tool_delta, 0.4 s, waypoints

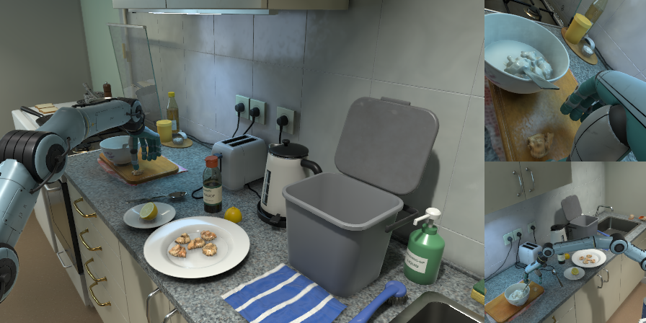R -375 524 1295, -5 100 2, 17 -2 99, 70, tips 18 12 148, 25 99 149, 5 99 149, -15 100 145, -33 103 130. Camera 599, 0 38 93, 100 0 0

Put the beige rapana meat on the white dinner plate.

R515491533500500500486t500507500i500492500m500492500r500492500l500495500
